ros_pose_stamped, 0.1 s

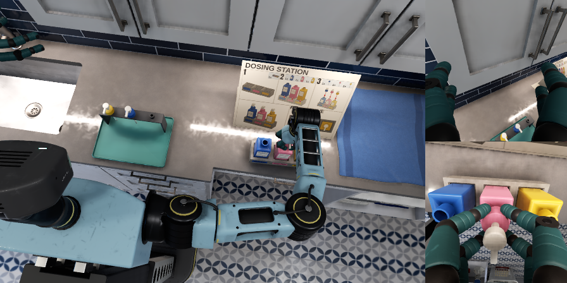R 410 -534 162, 0 0 -100, 9 -100 0, 11, tips 19 -14 130, 19 13 129, -19 10 129, -19 -11 129. L 452 216 601, 84 -49 -24, -50 -86 0, 112, tips 19 66 131, 19 -66 131, -19 -66 131, -19 66 131. Base. Camera 29 -307 1201, 32 4 -95, 13 -99 0
right_pose: {position: {x: 0.4104, y: -0.5340, z: 0.1623}, orientation: {x: 0.999, y: 0.047, z: 0.002, w: 0.001}}
right_gripper: {position: 0.0107}
right_thumb: {thumb_x: 0.0190, thumb_y: -0.0139, thumb_z: 0.1297}
right_index: {index_x: 0.0186, index_y: 0.0131, index_z: 0.1291}
right_middle: {middle_x: -0.0186, middle_y: 0.0100, middle_z: 0.1288}
right_ring: {ring_x: -0.0186, ring_y: -0.0109, ring_z: 0.1291}
left_pose: {position: {x: 0.4519, y: 0.2159, z: 0.6014}, orientation: {x: 0.760, y: -0.203, z: 0.596, w: 0.162}}
left_gripper: {position: 0.1117}
left_thumb: {thumb_x: 0.0186, thumb_y: 0.0661, thumb_z: 0.1310}
left_index: {index_x: 0.0186, index_y: -0.0661, index_z: 0.1310}
left_middle: {middle_x: -0.0186, middle_y: -0.0661, middle_z: 0.1310}
left_ring: {ring_x: -0.0186, ring_y: 0.0662, ring_z: 0.1310}
base: {forward: 0.0000, left: 0.0000, turn_left: 0.000}

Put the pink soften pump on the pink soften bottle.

right_pose: {position: {x: 0.4093, y: -0.5331, z: 0.1545}, orientation: {x: 0.999, y: 0.047, z: 0.002, w: 0.001}}
right_gripper: {position: 0.0000}
right_thumb: {thumb_x: 0.0175, thumb_y: -0.0026, thumb_z: 0.1255}
right_index: {index_x: 0.0206, index_y: -0.0049, index_z: 0.1201}
right_middle: {middle_x: -0.0171, middle_y: -0.0039, middle_z: 0.1221}
right_ring: {ring_x: -0.0166, ring_y: 0.0031, ring_z: 0.1231}
left_pose: {position: {x: 0.4518, y: 0.2168, z: 0.6012}, orientation: {x: 0.759, y: -0.204, z: 0.596, w: 0.162}}
